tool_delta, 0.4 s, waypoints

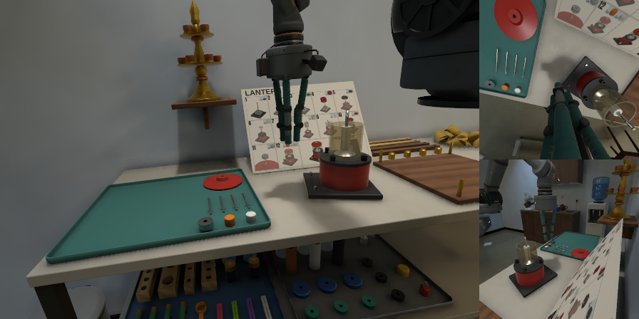R 112 132 573, 0 100 0, 34 0 94, 22. Base. Camera 286, -2 30 95, 100 7 0

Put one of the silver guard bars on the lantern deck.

R543478544500501450500 B500500500
